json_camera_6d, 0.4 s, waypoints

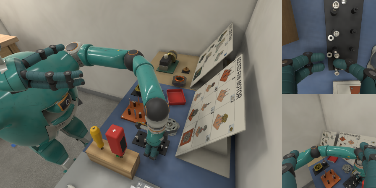R -185 -80 374, 82 -35 46, 56 63 -53, 126, tips 0 -75 146, 12 74 147, -12 74 147. L 61 221 603, 6 75 66, 50 -59 63, 15, tips 0 17 130, 12 -16 130, -12 -16 131. Base. Camera 1387, -6 -75 -66
{"right": {"position": [-0.185, -0.080, 0.374], "rotation": [0.104, -0.694, -0.713, 0.564, 0.631, -0.533], "gripper": 0.126, "thumb": [0.000, -0.075, 0.146], "index": [0.012, 0.074, 0.147], "middle": [-0.012, 0.074, 0.147]}, "left": {"position": [0.061, 0.221, 0.603], "rotation": [-0.862, -0.297, 0.411, 0.504, -0.593, 0.628], "gripper": 0.015, "thumb": [0.000, 0.017, 0.130], "index": [0.012, -0.016, 0.130], "middle": [-0.012, -0.016, 0.131]}, "base": [0.000, 0.000, 0.000]}

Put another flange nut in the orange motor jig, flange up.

{"right": {"position": [-0.185, -0.080, 0.374], "rotation": [0.104, -0.694, -0.713, 0.564, 0.631, -0.533], "gripper": 0.126, "thumb": [0.000, -0.075, 0.146], "index": [0.012, 0.074, 0.147], "middle": [-0.012, 0.074, 0.147]}, "left": {"position": [0.062, 0.230, 0.613], "rotation": [-0.861, -0.297, 0.412, 0.505, -0.592, 0.628], "gripper": 0.015, "thumb": [0.000, 0.017, 0.130], "index": [0.012, -0.016, 0.130], "middle": [-0.012, -0.016, 0.131]}, "base": [0.000, 0.000, 0.000]}
